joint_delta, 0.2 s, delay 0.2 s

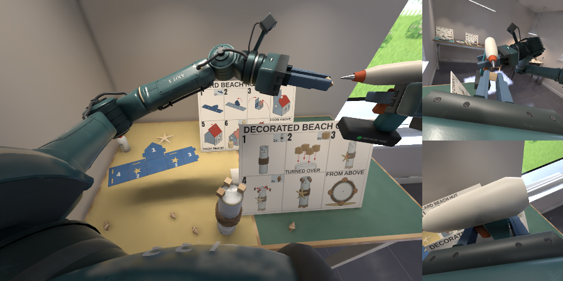R joints 62 43 -40 125 39 -81 -136, 538 -154 392, 87 24 -43, 26 -96 0, 55. L joints 69 37 -57 98 -47 40 -52, 491 -19 419, 6 -100 -4, -100 -6 1, 15. Torso joints 471. Base. Camera 104 36 564, 65 32 -69, 44 -90 0

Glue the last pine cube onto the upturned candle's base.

R500502502501502500500498 L500500500501500499501497 B491481519
